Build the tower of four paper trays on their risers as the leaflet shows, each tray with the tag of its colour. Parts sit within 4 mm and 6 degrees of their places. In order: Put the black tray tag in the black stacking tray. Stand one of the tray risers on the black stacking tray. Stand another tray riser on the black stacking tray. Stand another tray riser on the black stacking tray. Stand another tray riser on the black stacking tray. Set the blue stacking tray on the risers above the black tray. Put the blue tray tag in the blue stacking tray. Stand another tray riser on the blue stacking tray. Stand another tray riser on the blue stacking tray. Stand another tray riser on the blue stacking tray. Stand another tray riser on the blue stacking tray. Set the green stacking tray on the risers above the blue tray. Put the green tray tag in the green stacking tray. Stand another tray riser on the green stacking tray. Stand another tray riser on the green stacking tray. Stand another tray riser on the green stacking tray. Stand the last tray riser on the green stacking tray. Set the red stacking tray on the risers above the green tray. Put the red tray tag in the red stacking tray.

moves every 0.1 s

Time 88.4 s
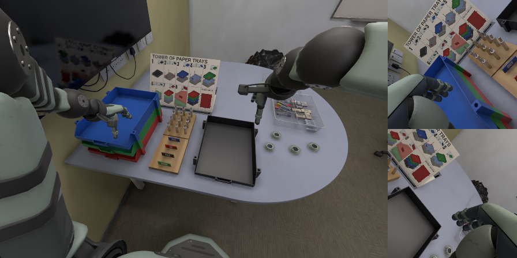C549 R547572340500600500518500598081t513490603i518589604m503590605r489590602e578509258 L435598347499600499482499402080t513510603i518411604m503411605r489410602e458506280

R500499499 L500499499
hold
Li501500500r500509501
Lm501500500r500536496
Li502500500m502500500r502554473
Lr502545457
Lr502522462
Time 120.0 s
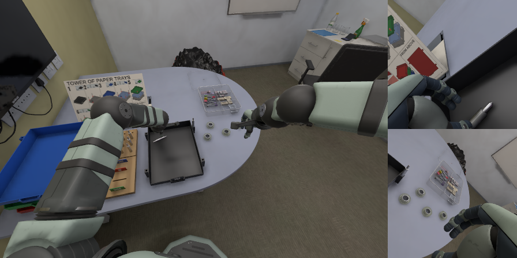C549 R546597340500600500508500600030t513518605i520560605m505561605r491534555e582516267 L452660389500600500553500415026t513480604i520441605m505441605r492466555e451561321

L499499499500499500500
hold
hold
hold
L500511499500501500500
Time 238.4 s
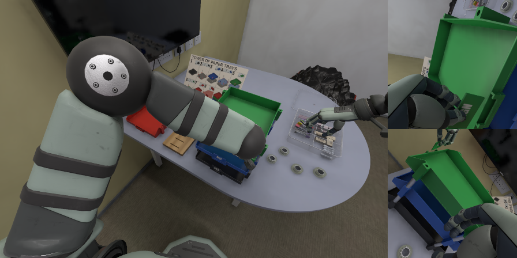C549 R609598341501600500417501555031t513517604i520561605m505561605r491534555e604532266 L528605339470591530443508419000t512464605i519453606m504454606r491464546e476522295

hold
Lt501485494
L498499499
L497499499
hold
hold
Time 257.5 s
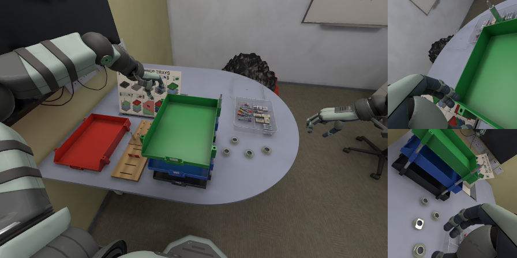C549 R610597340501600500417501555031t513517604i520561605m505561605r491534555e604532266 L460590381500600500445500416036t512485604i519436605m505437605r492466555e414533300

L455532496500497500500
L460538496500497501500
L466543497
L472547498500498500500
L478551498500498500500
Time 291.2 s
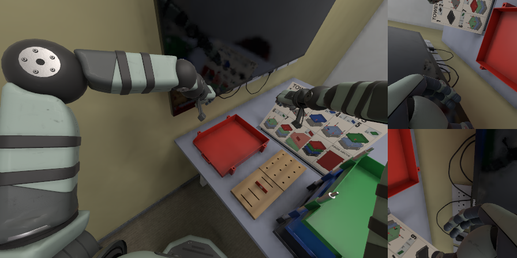C549 R597599377552576538441500581031t513517604i520561605m505561605r491534555e572524282 L508595374472588539419500441030t513482604i520439606m505439605r492466555e447526306

R500528498 L496533500
R502540499 L496547501
R502545499 L495554502
R501547499500501500500 L495556502
R501547498 L494556501e503534518
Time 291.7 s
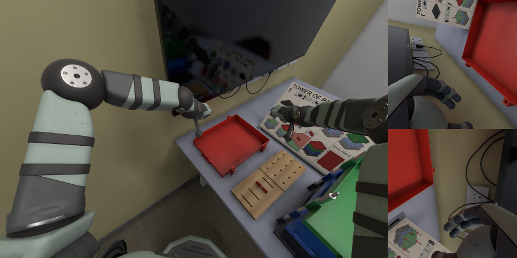C549 R598619377552577538441500581031t513517604i520561605m505561605r491534555e574535289 L506619374472588539419500442030t513482604i520439606m505439605r492466555e448537313

R501547498 L494556501e503537517
R501547498 L494556501e504538515
R501545499 L495555502e505539513
R501542498 L494553502
R501536498 L495547501
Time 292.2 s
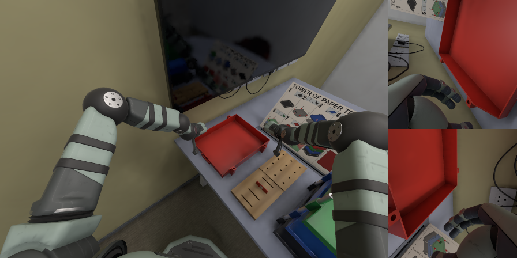C549 R599644377552577537442500581031t513517604i520561605m505561605r491534555e577552296 L504649376472588539419500442030t513482604i520439606m505439605r492466555e450556320

R500530498 L496539500
R500521498 L497528499
R500514498 L498517499
R500506499 L498508500500500500500
hold
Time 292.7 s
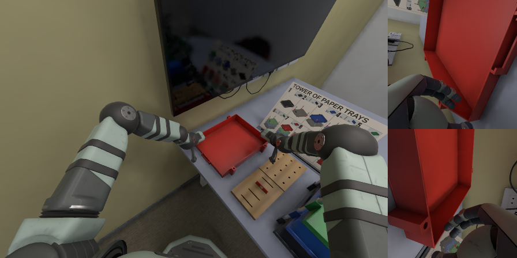C549 R599655377552577537442500581031t513517604i520561605m505561605r491534555e578561298 L502663376472588539419500442030t513482604i520439606m505439605r492466555e453566322

R499499499
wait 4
R500498499 L500498499
hold
hold
hold
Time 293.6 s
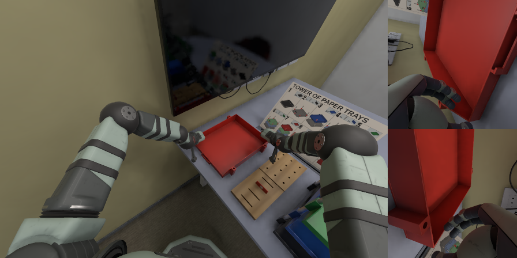C549 R599655377552577537442500581031t513517604i520561605m505561605r491534555e578561298 L502663376472588539419500442030t513482604i520439606m505439605r492466555e453566322

R501506499500501500500t500503500i500496500m500497500 L501505498500501500500t500497500i500504500m500504500
R502512499500502499500t500504500i500495500m500495500 L503510496t500495500i500506500m500505500
R501514499i500495500 L502513496i500506500m500505500
R499511499t500503500i499495500m500495500 L501511498t500496500i500506500m500506500
R499509499t500503500i500495500m500495500 L499509499t500496500i500506500m500506500
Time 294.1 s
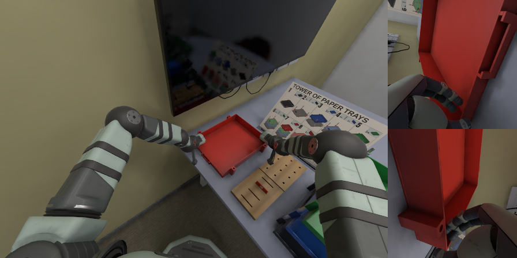C549 R600660377554576536443500582022t513521604i520555605m505556605r491534555e577566298 L504668375473588539418500443019t513477604i520446606m505445606r492466555e455569322

R499508498i500495500m500495500 L499507499i500506500m500506500
R500504499t500503500i500495500m500495500 L499504499t500496500i500506500m500506500
R500501499t500503500i500495500m500495500 L499502499t500496500i500506500m500506500
R499501498t500503500i500494500m500495500 L499501499t500496500i500507500m500506500
R499501498t499504500i500494500m500495500 L500501499t500496500m500506499
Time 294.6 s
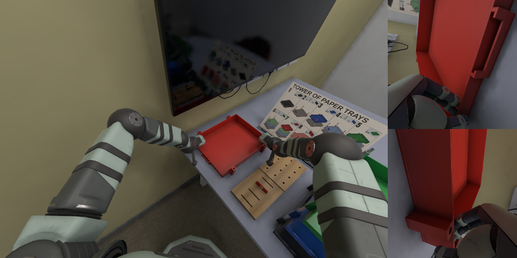C549 R600663377554576536443500582010t513525604i520548606m505548605r491534555e578569299 L503670375473588539418500443005t513472604i520454606m505454606r492466555e455571322

Ri500494500m500495500 L499501499t500495500i499502499m500501499
R500500499t500504500i499499499m500495500 L499501499t500495500
Rt500504500i499500499m500500499 Lt500493498i499506498m500504498
R500499499501500500500t500504500i499501499m500501500 L499500499501500501500t502481491i497514495m499512494r500500498
R500498499503500500500t500501501i500501500m500499500 L499499498503500501500t504470482i494520490m498518489
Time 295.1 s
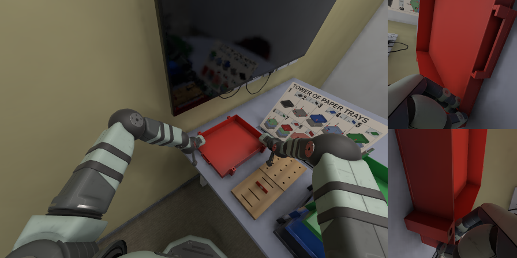C549 R600664377553576537443500582002t513530604i519543606m506545605r491534555e578569299 L504670375472587540418500443000t513468604i522459605m505458604r492466555e456572322

R500497498506500500500t501513495i498490496m499492497r500500499 L499499498506500500500t505466479i492520490m498518489r500500497
R500495498511499500500t503526487i496483492m498486492r500500497 L499497498511499500500t505464478e500506501
R500491497515499500500t505535478i494480489m498482488 L499492497514499500500r500500498
R501479496511499500500m498484490 L499479495511499500500i492519490m498517489r500500498
R501467495i493481489m497483489r500500498 L500467490505498500500t504470484i494516492m498515491r500500498
